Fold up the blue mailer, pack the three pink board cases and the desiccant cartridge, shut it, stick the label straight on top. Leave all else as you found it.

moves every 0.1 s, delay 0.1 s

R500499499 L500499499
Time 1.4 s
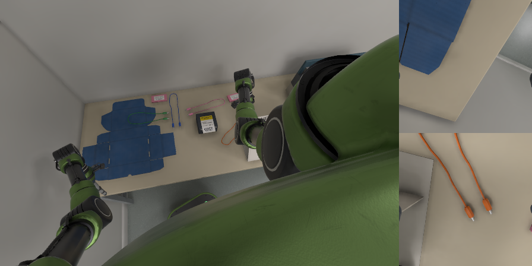C564 R561720387500600500449500586126t500425646i512574647m488574647e545643318 L371731292500600500551500414126t500575645i512426647m488426647e418645247 E470564

E510498
E536492
E568485
E595480
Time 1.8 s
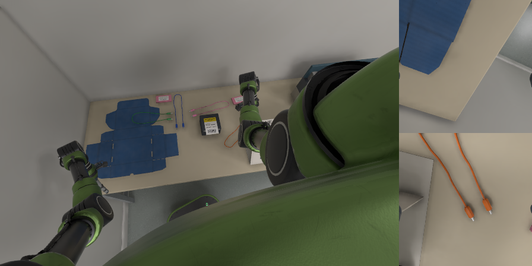C563 R577720379500600500459500591126t500425646i512574647m488574647e554643313 L378731305500600500541500409126t500575645i512426647m488426647e419646255 E476563

E603478
E589481
E558488
hold
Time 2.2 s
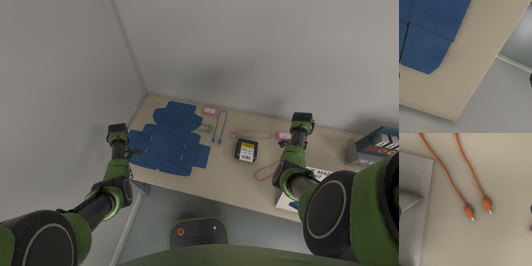C558 R625722339500600500496500600126t500425646i512574647m488574647e579644286 L413732344500600500505500400126t500575645i512426647m488426647e433647282 E498558

hold
hold
hold
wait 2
R482492510512500498500t500501500 L506493504510496501500t500499500i500501500m500501500
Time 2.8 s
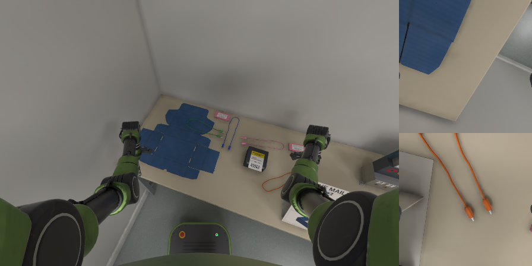C558 R629722334500600500500500600126t500425646i512574647m488574647e581645282 L418732347500600500501500400126t500575645i512426647m488426647e435647285 E500558

R464484522524499496500t500508503i500494502m500494502 L512487510519493502500t500493503i500505502m500505502
R445477532531502497500t500505500i500495500m500495500 L518480515523488502500t500496500i500504500m500504500
R435473537531505500500t500509503i500492502m500492502 L520476518520485501500t500489504i500509503m500509503
R431472541526509504500t500497498i500502499m500502499 L521474521516482499500t500503498i500499499m500499499
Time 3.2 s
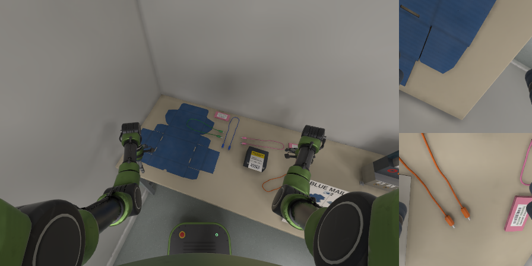C558 R616716343503597525501475597119t500432647i512568648m488568648e571652271 L422728351497598519511519402121t500569647i512431648m488431648e438652275 E500558

R430474545522511508500t500500499i500501499m500501499 L522474524512482498500t500500499i500500499m500500499
R430476547517512512500t500508501i500494501m500494501 L523474526509481496500t500492501i500507501m500507501
R429477547514512514500t500502499i500497499m500497499 L523474526507482496500t500498499i500502499m500502499
R429478546512512515500t500502499i500497499m500497499 L523473525506482495500t500498499i500503499m500503499
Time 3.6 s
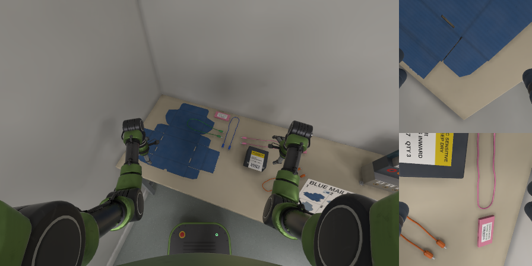C558 R595709357499589545515456588111t500436647i512565648m488565648e565653268 L429720360495595529530530409111t500564648i512436648m488436648e440652274 E500558

R428478545512513515500t500500498i500499499m500499499 L523473523505482494500t500501498i500501499m500501499
R427478545512513516500t500502499i500497499m500497499 L523473523504483493500t500498499i500503499m500503499
R427479545512513516500t500502500i500499500m500499500 L522473524502483492500t500497501i500503501m500503501
R427481546510513517500t500512502i500491502m500491502 L522473525501484492500t500485502i500511501m500511501
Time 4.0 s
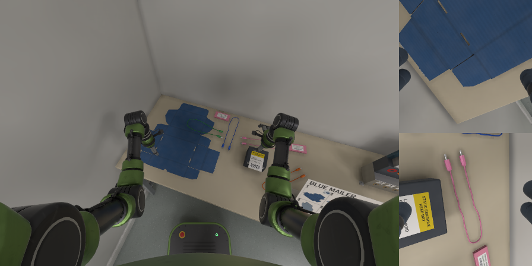C558 R573702372493582556534449579109t500437646i512562647m488562647e562653271 L436712367495594533548531418109t500564646i512438647m488438647e440651278 E500558

R427482546508513518500t500505500i500496500m500496500 L522473525500485492500t500496500i500504500m500504500
R427482547506513519500 L523474525500485492500i500502499m500502499
R426482547505513519500t500500499i500499499m500499499 L523473525501485492500t500499500i500502500m500502500
R426483546503512519500t500503500i500498500m500498500 L522473524502484491500t500486501i500511501m500511501
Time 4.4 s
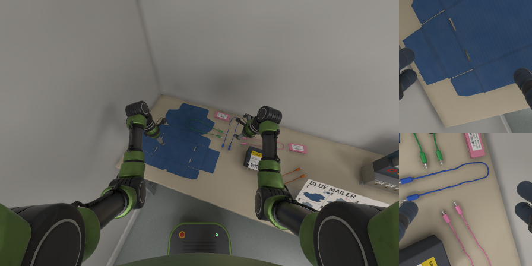C558 R550697386487576564554452569098t500442646i512558647m488558647e558651276 L443704375497595532564526427098t500559646i512443647m488443647e441648284 E500558

R426483546502512519500t500514501i500490501m500490501 L522473524502484491500t500498499i500503499m500503499
R426483546500512520500t500502500i500497500m500497500 L522473524502484490500t500500498i500501499m500501499
R426483546498512520500t500508500i500493500m500493500 L523473524501485490500t500500499i500502499m500502499
R426484546497511520500t500496499i500500499m500500499 L522473524501485489500t500501500i500500499m500500499
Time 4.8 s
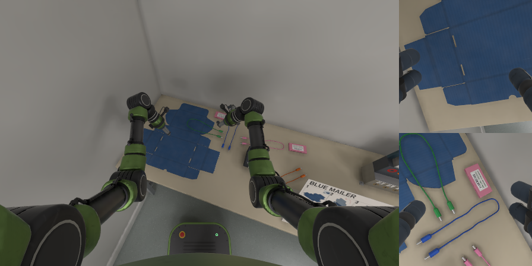C558 R530692398481573566569462562085t500449646i512552647m488552647e555648284 L449696382500594533576521438089t500554646i512448647m488448647e441646287 E500558

R426484547496511520500t500499499i500501499m500501499 L522473525500486488500t500495500i500504500m500504500
R426484546495510519500i500500499m500500499 L522474525499486488500t500501499i500501500m500501500
R427484546493510519500 L522473525498487488500t500496500i500505501m500505501
R442487536494507515500i500499500m500499500 L518479519498489490500t500500499i500501500m500501500
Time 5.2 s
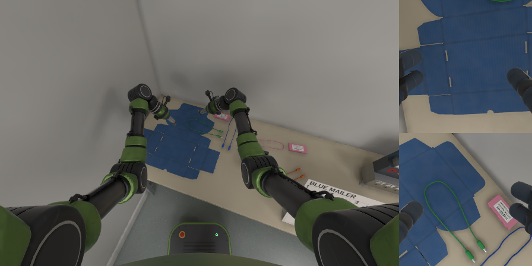C558 R505687414473571565583483553085t500448645i512551646m488551646e547636302 L457688391507594533587510452083t500551645i512451647m488451647e442642295 E500558

R464491522496505510500 L511486511t500499500i500499500m500499500
Li500498500m500498500
hold
hold
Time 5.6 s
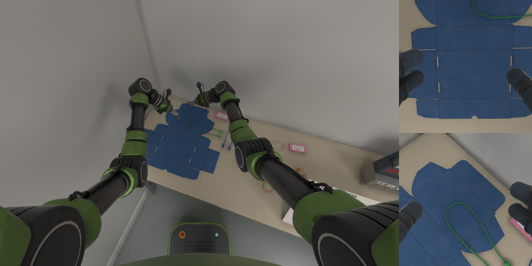C558 R496685420470571564586492550085t500448645i512551646m488551646e543630308 L460684394511594532590504458083t500551645i512451647m488451647e442640296 E500558

hold
hold
hold
R500500499
